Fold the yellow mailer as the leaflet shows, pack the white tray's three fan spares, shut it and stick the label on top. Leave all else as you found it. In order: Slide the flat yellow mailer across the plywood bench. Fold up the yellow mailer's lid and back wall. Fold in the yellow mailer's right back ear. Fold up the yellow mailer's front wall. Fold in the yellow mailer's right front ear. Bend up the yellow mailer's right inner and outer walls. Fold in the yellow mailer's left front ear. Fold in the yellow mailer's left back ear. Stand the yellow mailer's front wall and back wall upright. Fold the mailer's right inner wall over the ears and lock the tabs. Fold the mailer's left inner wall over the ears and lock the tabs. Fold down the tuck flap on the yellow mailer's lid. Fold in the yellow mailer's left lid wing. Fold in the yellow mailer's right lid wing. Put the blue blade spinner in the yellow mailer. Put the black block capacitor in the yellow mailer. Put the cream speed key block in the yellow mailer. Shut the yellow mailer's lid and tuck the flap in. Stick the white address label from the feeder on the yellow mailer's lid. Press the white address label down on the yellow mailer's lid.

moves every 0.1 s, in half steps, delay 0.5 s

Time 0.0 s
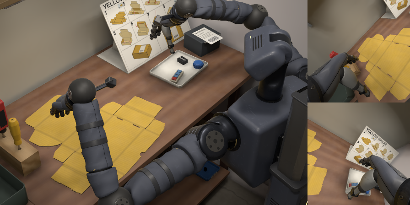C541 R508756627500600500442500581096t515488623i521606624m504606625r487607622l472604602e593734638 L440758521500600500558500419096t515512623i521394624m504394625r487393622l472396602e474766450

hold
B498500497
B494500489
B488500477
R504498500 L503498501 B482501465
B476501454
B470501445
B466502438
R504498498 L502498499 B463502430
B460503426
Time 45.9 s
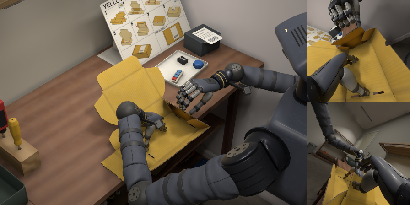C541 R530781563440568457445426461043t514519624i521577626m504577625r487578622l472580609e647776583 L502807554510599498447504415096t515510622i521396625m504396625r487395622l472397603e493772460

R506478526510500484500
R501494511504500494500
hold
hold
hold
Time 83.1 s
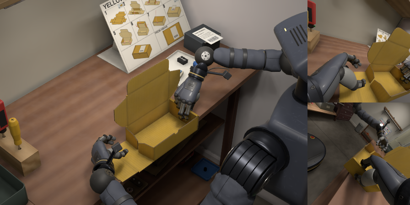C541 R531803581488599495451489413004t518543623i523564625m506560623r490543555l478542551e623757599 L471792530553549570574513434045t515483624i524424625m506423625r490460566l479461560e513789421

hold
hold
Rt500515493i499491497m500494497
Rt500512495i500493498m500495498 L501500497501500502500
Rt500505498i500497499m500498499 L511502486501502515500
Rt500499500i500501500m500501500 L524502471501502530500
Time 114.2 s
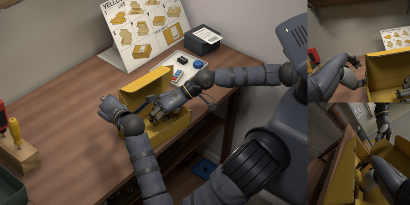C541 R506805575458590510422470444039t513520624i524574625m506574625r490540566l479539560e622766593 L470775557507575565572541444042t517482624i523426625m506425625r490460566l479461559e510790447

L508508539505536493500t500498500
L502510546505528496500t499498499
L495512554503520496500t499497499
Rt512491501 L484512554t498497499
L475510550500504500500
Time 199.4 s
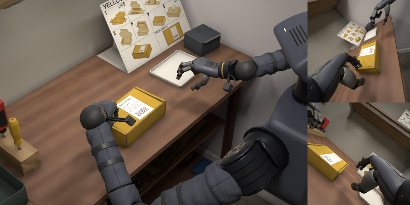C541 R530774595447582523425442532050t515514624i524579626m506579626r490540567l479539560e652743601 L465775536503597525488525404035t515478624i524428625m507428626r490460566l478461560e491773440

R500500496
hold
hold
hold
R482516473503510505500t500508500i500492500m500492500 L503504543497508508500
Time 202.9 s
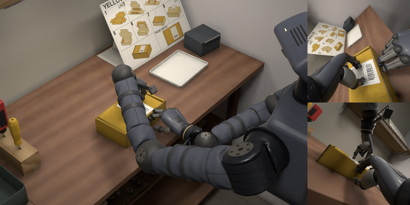C541 R502802568445564554455423545018t515530624i523563625m506563625r490540566l478539560e609785573 L485791581490599503457498410034t515478624i523430625m507428626r490460566l478461560e499760486

L500514496
hold
Lm499500500
Li500497500
R497502504m499501500
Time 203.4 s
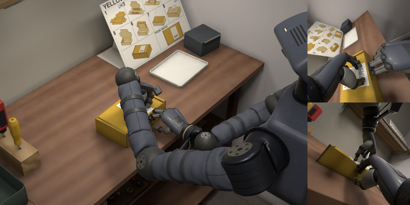C541 R502802568445564554455423545018t515530624i523563625m507563625r490540566l478539560e609785573 L491791577497600499457497410034t515478624i524429626m507429625r490460566l478461560e499763484

hold
Rm499502501
Li500498501m501500501
Rm500502501
R514484511499498498500t500491500i500509500m500512500 L491496491498498501500
R543456524496492497500t500484500i500516500m500522500 L477464480502494499500
R556440542495482494500e571454573 L458446463507488497500i500501500
R545440556493472490500m500507500e575430586 L440452445513480496500
R529446570491468486500m500498500e575412586 L428470433515476495500i500502499
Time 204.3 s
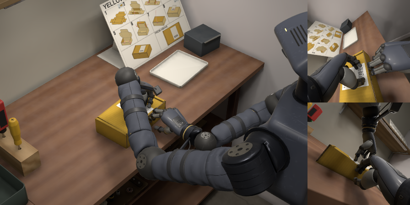C541 R501802568445564554455423545017t515530624i523563625m506563625r490540566l478539560e609785573 L492791577497600498457497410034t515478624i524428625m506428625r490460566l478461560e499763484

R519450582490466485500e575400577 L420476432517476494500
R513452591490468485500e569396564 L420478432517478494500
R510454599491472486500e556398551 L422478431518478496500
R506454604493476486500 L425478432518476496500
R502456606493478486500 L425478432518476496500
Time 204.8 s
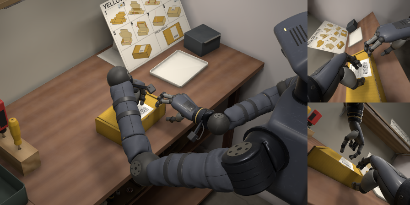C541 R511791576442568545446427542050t515515624i523579625m506583625r490540566l478539560e621776586 L483783569499600503465503406035t515478624i524427626m507428626r490460566l478461560e494764476

R500464582495484489500 L439484447513482496500
R499482540496492497500 L470492475
hold
R503502501 L503500501
hold
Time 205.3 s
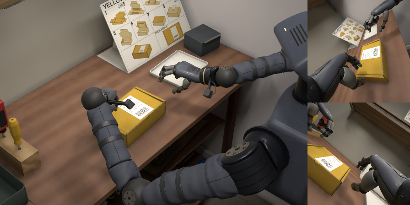C541 R514779600443579524427439529050t515514624i523579625m506580626r490540566l478539560e637749602 L463777552501598520487520403034t515478624i524429625m507428626r490460566l478461560e489768457

L499502498500498500500
hold
L500500500500500500500
hold
hold
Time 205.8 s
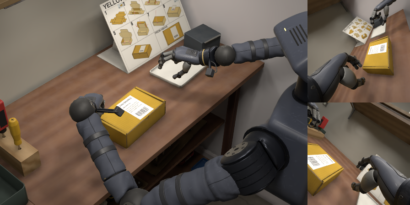C541 R514775610445582518422442525050t515514624i523579625m506580626r490540566l478539560e639740604 L455774545501597526495526404034t515478624i524429625m507428626r490460566l478461560e489769451

hold
hold
hold
hold
hold
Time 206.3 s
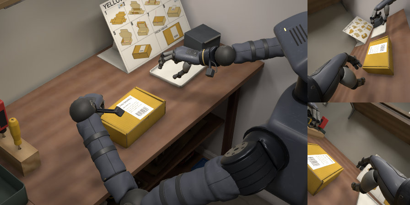C541 R514775610445582518422442525050t515514624i523579625m506580626r490540566l478539560e639740604 L455775545501597526495526404034t515478624i524429625m507428626r490460566l478461560e489769450

hold
hold
hold
hold
hold
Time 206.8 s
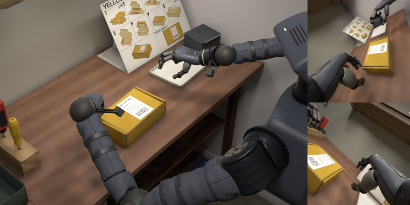C541 R514775610445582518422442525050t515514624i523579625m506580626r490540566l478539560e639740604 L455775545501597526495526404034t515478624i524429625m507428626r490460566l478461560e489769450

done
